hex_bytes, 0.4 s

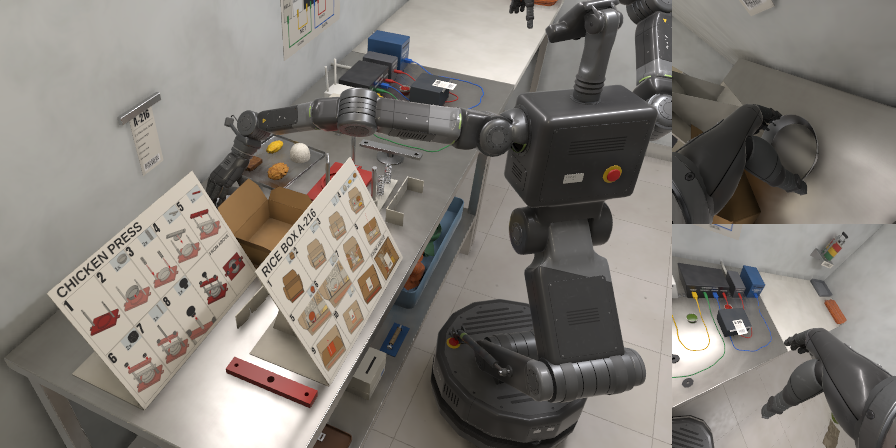R 533 640 1685, 0 100 0, -17 0 99, 96, tips 15 -12 123, 21 106 124, 4 106 125, -13 107 122, -28 104 102. L -301 994 1292, 0 100 0, 76 0 65, 96, tips 16 13 123, 21 -110 122, 4 -106 125, -12 -101 122, -28 -100 104. Base. Camera 1031, 0 64 77, 100 0 0

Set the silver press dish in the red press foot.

8007FF80080080080000080080080080080080080080080080080080080080080088CA1151E7FF7FE9750E27E8802804800800800800800800800800800800800800800800800
